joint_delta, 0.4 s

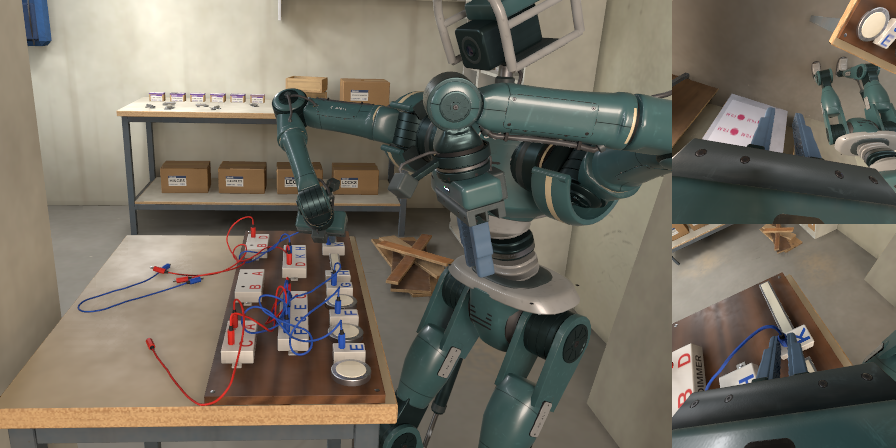R joints 102 58 -136 131 -86 104 26, 195 -354 921, -54 -54 -65, -71 70 0, 11. L joints 130 54 -117 94 -64 110 13, 412 334 1142, -24 11 -97, -39 -92 -1, 26. Torso joints 415. Base. Camera 976 848 1432, -53 -79 -31, -84 55 3

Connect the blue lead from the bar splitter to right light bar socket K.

R503502501505503503504515 L501500500500501502500500 T499 B500500500
